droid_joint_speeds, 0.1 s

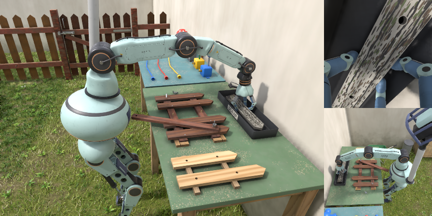R joints 1 71 39 -1 55 -1, 717 -22 27, 16 -2 -99, 99 1 16, 51, tips 0 -44 147, 21 19 144, -21 19 144. Torso joints 287. Base. Camera 64 -1003 673, 16 84 -51, 98 -18 0

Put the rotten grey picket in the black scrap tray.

[0.00, -0.01, 0.00, 0.00, 0.01, 0.00, 0.63, 0.000, -0.040, 0.005, 0.019, 0.030, 0.004, -0.020, 0.024, 0.005, 0.000, 0.000, 0.000, 0.00]
